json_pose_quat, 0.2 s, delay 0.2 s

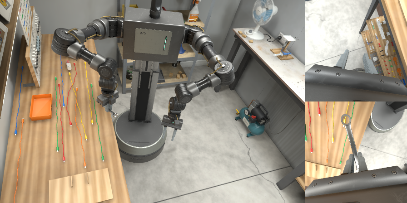R 481 -230 1053, 1 0 -100, -72 70 -1, 13. L 599 117 973, 45 -12 -88, -26 -97 0, 43. Base. Camera 1334 -117 2050, -68 10 -73, 2 99 12
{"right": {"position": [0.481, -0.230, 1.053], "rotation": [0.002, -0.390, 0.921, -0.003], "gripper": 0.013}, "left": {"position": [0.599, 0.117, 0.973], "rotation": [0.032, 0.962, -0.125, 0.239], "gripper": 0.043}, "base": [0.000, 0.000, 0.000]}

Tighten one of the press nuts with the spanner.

{"right": {"gripper": 0.007}, "left": {"position": [0.600, 0.118, 0.973]}, "base": [-0.046, 0.001, -0.029]}
